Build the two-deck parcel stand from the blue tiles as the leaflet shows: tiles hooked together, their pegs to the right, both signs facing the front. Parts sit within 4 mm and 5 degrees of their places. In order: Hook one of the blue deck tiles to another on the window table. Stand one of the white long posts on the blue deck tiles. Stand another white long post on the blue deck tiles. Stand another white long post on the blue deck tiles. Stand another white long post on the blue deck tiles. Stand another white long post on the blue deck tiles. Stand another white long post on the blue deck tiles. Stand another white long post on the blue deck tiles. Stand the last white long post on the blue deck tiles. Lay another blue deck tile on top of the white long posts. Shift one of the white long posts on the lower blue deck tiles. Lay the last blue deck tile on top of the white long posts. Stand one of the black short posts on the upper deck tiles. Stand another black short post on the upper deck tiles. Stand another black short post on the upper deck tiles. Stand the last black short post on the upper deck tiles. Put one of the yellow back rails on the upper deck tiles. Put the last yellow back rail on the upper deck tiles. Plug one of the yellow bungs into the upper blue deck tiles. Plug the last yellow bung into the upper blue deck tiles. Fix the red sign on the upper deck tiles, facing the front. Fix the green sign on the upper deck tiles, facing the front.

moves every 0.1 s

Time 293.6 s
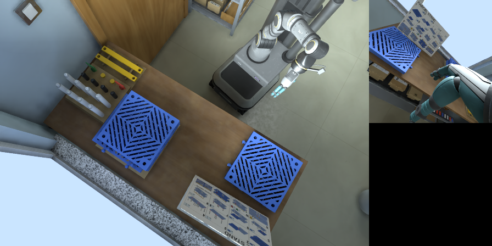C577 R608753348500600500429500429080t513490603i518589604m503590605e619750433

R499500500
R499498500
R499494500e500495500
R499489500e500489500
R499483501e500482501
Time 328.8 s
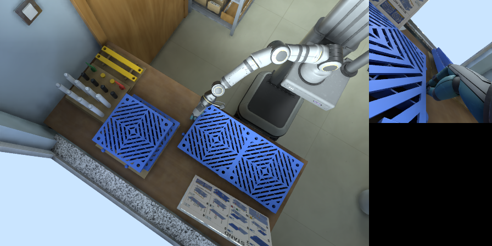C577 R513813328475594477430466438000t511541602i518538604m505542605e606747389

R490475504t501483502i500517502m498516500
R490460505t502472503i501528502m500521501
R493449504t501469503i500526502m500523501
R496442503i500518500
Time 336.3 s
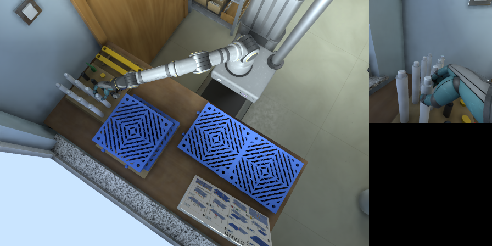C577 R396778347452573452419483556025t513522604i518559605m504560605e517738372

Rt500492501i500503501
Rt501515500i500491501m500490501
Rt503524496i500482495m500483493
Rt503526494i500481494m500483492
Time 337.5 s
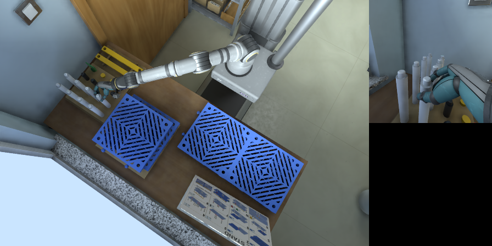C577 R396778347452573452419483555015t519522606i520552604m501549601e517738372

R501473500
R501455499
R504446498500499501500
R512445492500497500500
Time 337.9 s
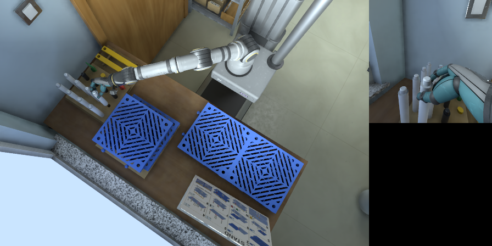C577 R397763346452573452418483555015t519522606i520552604m501549601e518734374

R522451487500495500500
R525462484500494500500
R523472486500495500500
R515484491
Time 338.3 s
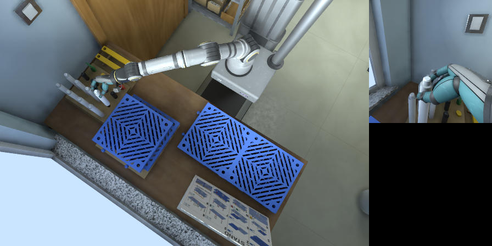C577 R405750341455573449415483550015t519522606i520552604m501549601e524722373

R507492495
hold
R500499500500499500500
hold
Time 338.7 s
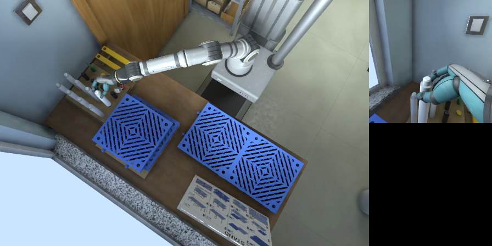C577 R406749341456573448415483549015t519522606i520552604m501549601e526720373

hold
hold
B500501500
B500510500
B500524500
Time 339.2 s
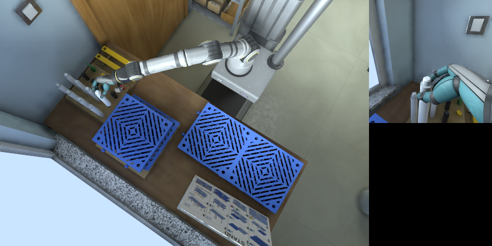C577 R406749340456573448414483549015t519522606i520552604m501549601e527720373

B500536500
B499538501
B499528501
hold
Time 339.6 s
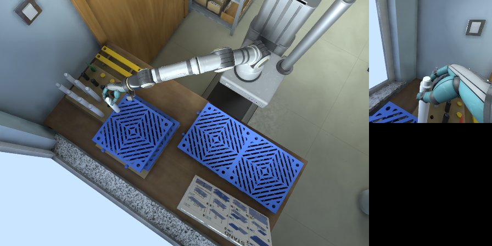C577 R419749332456573448414482549015t519522606i520552604m501549601e538720365

hold
hold
hold
hold
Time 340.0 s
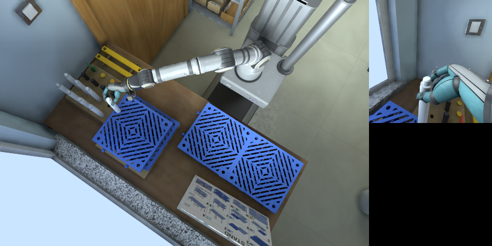C577 R419749332456573448414483549015t519522606i520552604m501549601e539720365

hold
hold
R511499493500497500500
R523499486500494500500
R539499476500490500500
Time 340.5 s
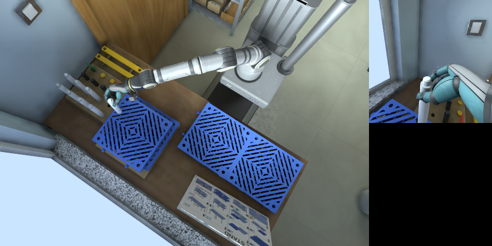C577 R422749330457573447413483546015t519522606i520552604m501549601e541717365

R549499469500488500500
R555499465500486499500
R557499464500485499500
R557500464501484499500
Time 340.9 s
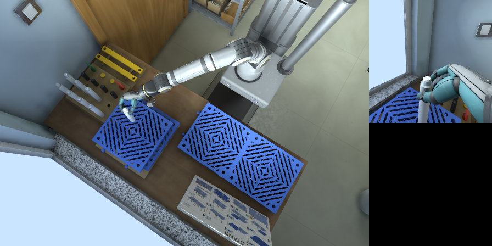C577 R440749319466573441407483533015t519522606i520552604m501549601e553706367

R557500463501484499500
R558499463501484499500
R558499463500483499500
R557499463500483499500
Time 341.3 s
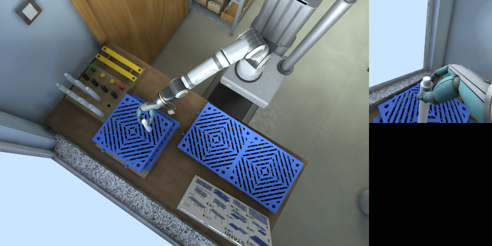C577 R460749307478573436403483514015t519522606i520552604m501549601e562700372

R557499463500483499500
R557499462500483499500
R557499463500483499500
R557499463500482499500
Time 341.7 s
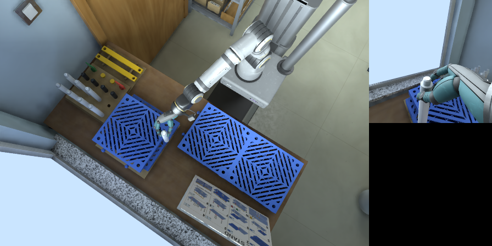C577 R481749294491573433402483494015t519522606i520552604m501549601e567696377

R557499463500482499500
R557499462500482499500
R557499462500482499500
R557499462501482499500
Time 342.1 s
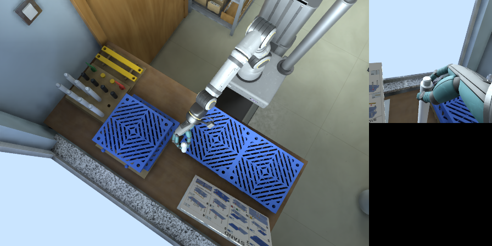C577 R501749282506574433405484474015t519522606i520552604m501549601e569695380

R556499462500482500500
R557499462500482499500
R556499462500482499500
R556499462500482499500
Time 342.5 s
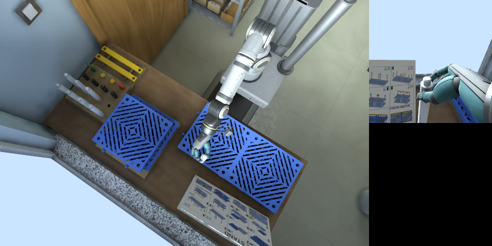C577 R522749269520574436412484454015t519522606i520552604m501549601e569695379

R556499462500482500500
R557499462500483500500
R557499462500483499500
R557499462500483499500
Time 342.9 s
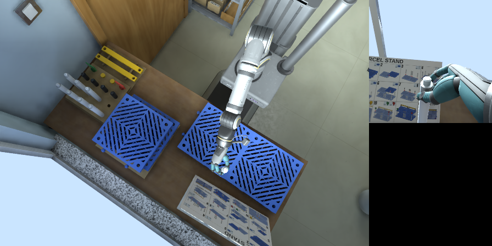C577 R542748257533574442424485437015t519522606i520552604m501549601e568697373

R556499462500483499500
R557499462500483500500
R557499462500483500500
R557500463500483499500
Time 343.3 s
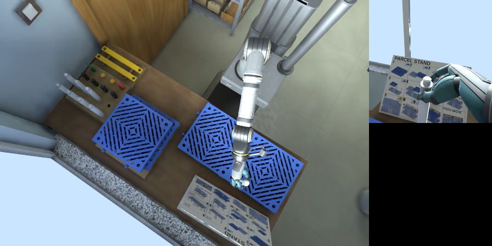C577 R563748244545574450438485423015t519522606i520552604m501549601e567701364

R557499463499484499500
R557499462499484499500
R557499462499484500500
R557500462500485499500
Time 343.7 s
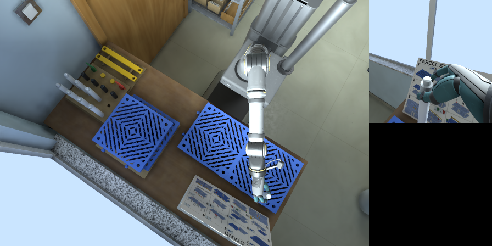C577 R583748231554574460455486412015t519522606i520552604m501549601e568709352

R556502463500485499500
R554512465500486499500
R548524468499487499500
R537540475499491500500
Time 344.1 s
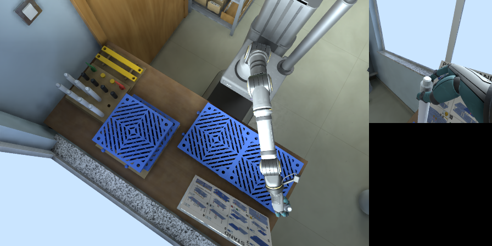C577 R603752219561574471471487405015t519522606i520552604m501549601e574723337

R524549483499494500500
R512548492
R504539497
R501523500
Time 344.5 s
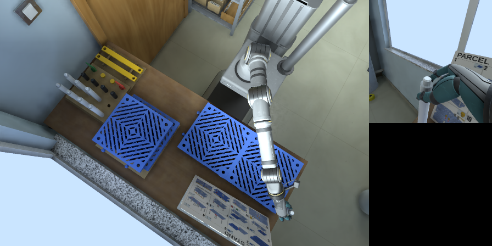C577 R609768215562574474476486404015t519522606i520552604m501549601e577734331

hold
hold
hold
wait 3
R498498501
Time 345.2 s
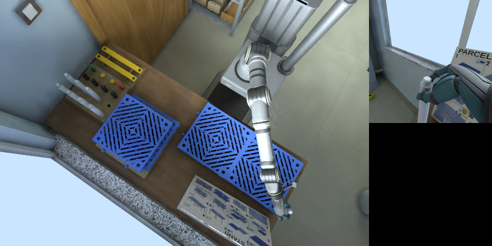C577 R610771215562574474476486404015t519522606i520552604m501549601e576735331

hold
hold
hold
R498502500
R497506500
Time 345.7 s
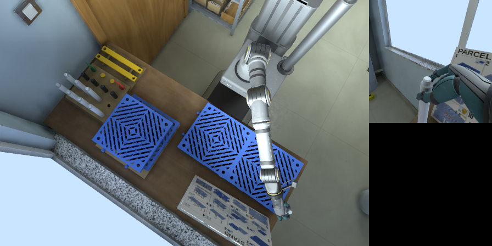C577 R609771215562574474476486404015t519522606i520552604m501549601e576735331

R497510500
R498512500
R499509500
hold
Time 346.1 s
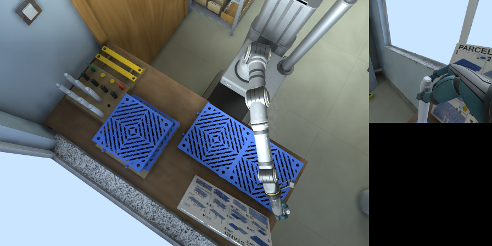C577 R609775215562574474476486404015t519522606i520552604m501549601e575736330

R499500501
hold
hold
R501502501t499527491i498489496m503490494
R502504501t499510498i499496499m501496498
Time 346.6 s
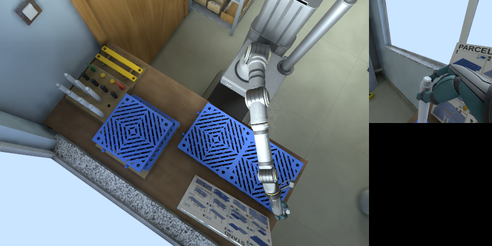C577 R609775215562574473476486404016t519522606i520552604m501549601e575736330

R502505501t500499500i500501500m500501500
R501504501t500499500i500501500m499501500
Rt500498500i500501500m499502500
R500499501t500498499i500502500m499503500
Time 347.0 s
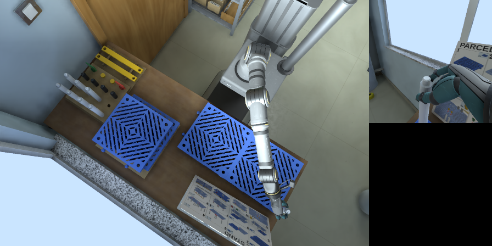C577 R610777215562574473476486404020t519520606i520554604m501550601e575737330

R499489501t499494499i500506500m499507501
R499477500t496490498i499513501m500514503
R499464500t495491499i499514501m500516504
R499457501i498510501m501511503
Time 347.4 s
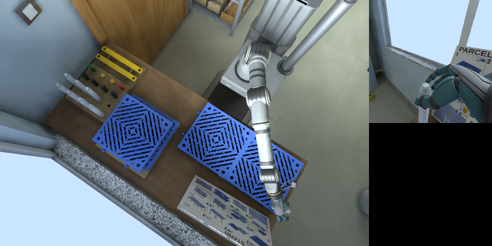C577 R610771215562574474476486404039t516512605i520565605m500562604e576735331

R499461507t497498499i498503500m503505501
R498469513t498500500
R497482519
R496491522t499501500
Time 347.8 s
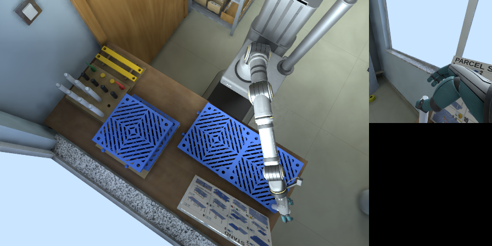C577 R609760218562574473475486404045t513510605i518568605m503567605e576727334

R497497517m501501501
hold
R499499503
hold
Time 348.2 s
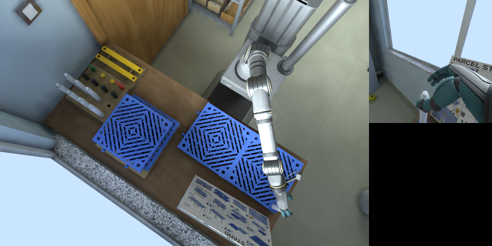C577 R609759222562574473476486404045t513511604i518568605m504568606e573722338

hold
B500499500
B501493500
B503481500
B506466500
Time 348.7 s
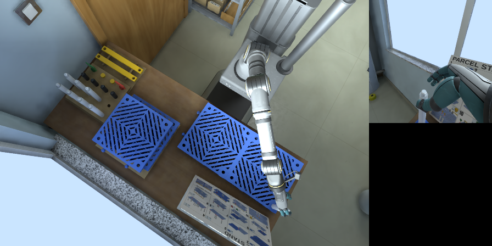C577 R607759223562574474476486404045t513511604i518568605m504568606e570722339

B509453500
B510443501
B511438501
B511436501
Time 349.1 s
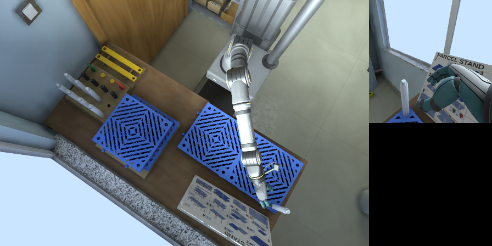C577 R589759231562574474476486404045t513511604i518568605m504568606e550722348

B511439500
B510444500
B508454500
B506466500
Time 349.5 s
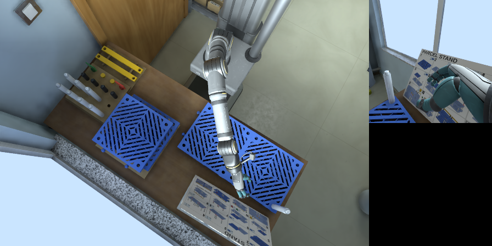C577 R565759242562574474476486404045t513511604i518568605m504568606e529722357

B503481500
hold
hold
hold
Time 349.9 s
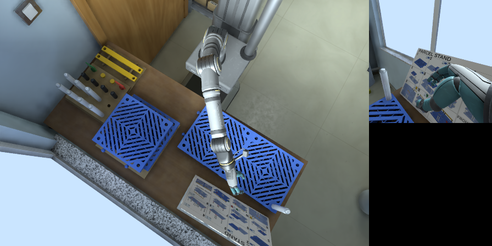C577 R561759244562574474476486404045t513511604i518568605m504568606e525722359

hold
hold
R486499507500502501500
R471500514501505503500
